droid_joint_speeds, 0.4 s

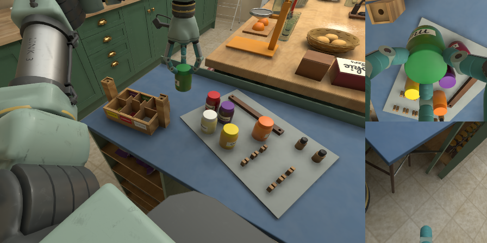R joints 132 26 99 126 24 129 54, 289 -437 198, 64 52 -56, 54 -83 -15, 142, tips 0 -82 147, 71 41 147, -71 41 147. L joints 124 52 -115 88 -108 115 30, 505 368 226, 0 0 -100, 80 60 0, 42, tips 0 29 146, 25 -15 146, -25 -15 146. Torso joints 284. Base. Head 38 46. Camera 89 48 520, 55 43 -72, 61 -79 0

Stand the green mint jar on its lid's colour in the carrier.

[0.00, 0.00, 0.00, -0.01, 0.00, 0.00, 0.00, 0.00, 0.000, 0.000, 0.000, 0.000, 0.000, 0.000, 0.000, 0.000, 0.000, 0.35, 0.47, -0.34, -0.06, -0.26, 0.21, -0.86, 0.81, 0.000, 0.000, 0.000, 0.000, 0.000, 0.000, 0.000, 0.000, 0.000, 0.000, 0.000, 0.000, 0.000, 0.00, 0.00]
